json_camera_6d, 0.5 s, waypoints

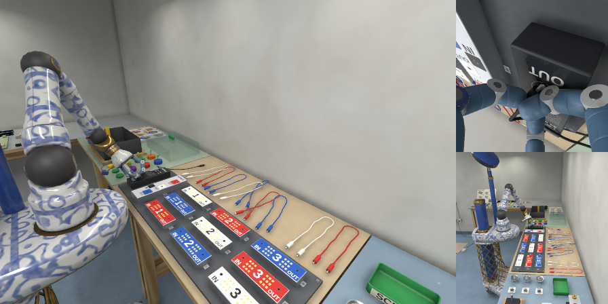R -402 111 1012, 65 72 24, -19 -15 97, 3, tips 0 -14 133, 1 -4 122, -6 8 133. Base. Camera 538, 1 -93 -37
{"arm": {"position": [-0.402, 0.111, 1.012], "rotation": [-0.733, 0.679, -0.033, -0.185, -0.153, 0.971], "gripper": 0.003, "thumb": [0.000, -0.014, 0.133], "index": [0.001, -0.004, 0.122], "middle": [-0.006, 0.008, 0.133]}, "base": [0.000, 0.000, 0.000]}

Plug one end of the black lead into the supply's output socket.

{"arm": {"position": [-0.394, 0.127, 1.021], "rotation": [-0.757, 0.653, -0.029, -0.185, -0.171, 0.968], "gripper": 0.000, "thumb": [0.000, -0.009, 0.129], "index": [0.010, 0.005, 0.129], "middle": [-0.003, 0.002, 0.128]}, "base": [0.000, 0.000, 0.000]}
